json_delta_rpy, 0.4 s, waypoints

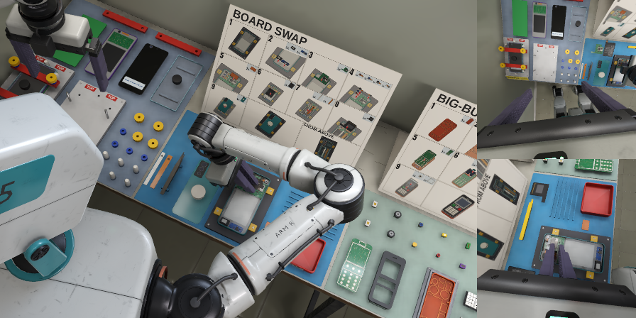R 406 -290 881, 2 -43 -90, -98 17 -11, 11. L 428 106 1168, 0 0 -100, 0 -100 0, 128. Base. Camera -85 -278 2031, 43 2 -90, 20 -98 7

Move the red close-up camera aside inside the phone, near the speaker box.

{"right": {"rotation": {"roll": 0.0, "pitch": 0.0, "yaw": -0.3}, "grip": 0.06}, "left": {"position": {"x": 0.0, "y": -0.3, "z": -0.3}}}
